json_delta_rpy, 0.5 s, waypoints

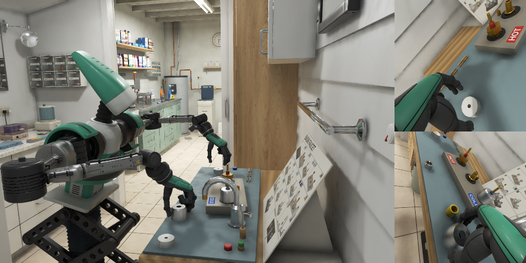R 442 -192 37, 0 0 -100, 70 72 0, 54, tips 15 11 124, 24 80 125, 7 80 125, -10 40 66, -22 39 60. L 500 322 65, 0 1 -100, -94 34 0, 65, tips 15 -7 124, 24 -87 126, 6 -86 125, -10 -40 66, -21 -39 60. Base. Camera 713 -1161 470, -20 96 -17, 98 20 -2

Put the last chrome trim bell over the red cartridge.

{"right": {"position": {"x": 0.2, "y": 0.0, "z": -0.4}, "rotation": {"roll": 0.0, "pitch": -0.1, "yaw": 0.0}, "grip": 0.33, "thumb": {"thumb_x": 1.1, "thumb_y": 26.0, "thumb_z": -4.0}, "index": {"index_x": -1.0, "index_y": -15.3, "index_z": -2.0}, "middle": {"middle_x": -1.1, "middle_y": -13.4, "middle_z": -2.9}, "ring": {"ring_x": 0.0, "ring_y": 0.0, "ring_z": -3.0}, "little": {"little_x": 1.0, "little_y": 0.0, "little_z": -3.0}}, "left": {"position": {"x": 0.1, "y": 0.1, "z": -0.1}, "thumb": {"thumb_x": 0.1, "thumb_y": -0.1, "thumb_z": 0.0}, "index": {"index_x": -0.3, "index_y": -0.8, "index_z": -0.7}, "middle": {"middle_x": 0.0, "middle_y": -0.2, "middle_z": 0.0}, "ring": {"ring_x": 0.0, "ring_y": 0.4, "ring_z": -0.6}, "little": {"little_x": 0.2, "little_y": 0.0, "little_z": 0.1}}}
